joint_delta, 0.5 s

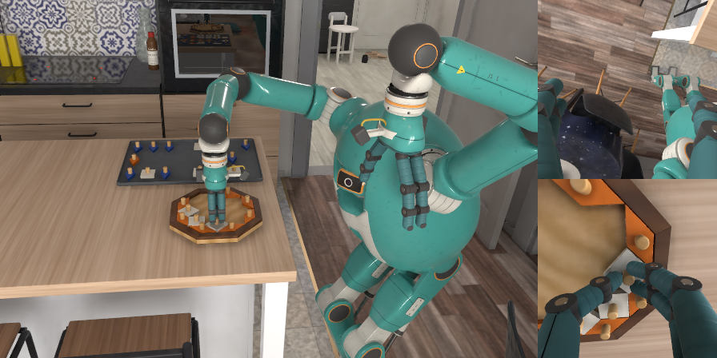R joints 126 42 -85 86 107 -83 -7, 519 2 48, 0 6 -100, 21 98 5, 5, tips 0 -13 145, 12 7 146, -12 10 146. L joints 46 141 -2 88 140 -109 100, 336 425 321, 0 0 -100, 0 -100 0, 126, tips 0 75 145, 12 -74 147, -12 -74 147. Torso joints 396. Base. Camera 752 968 702, -31 -82 -48, -94 34 3

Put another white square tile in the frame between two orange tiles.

R496497499499496504501503t500498500i500502500m500502500 B500500500
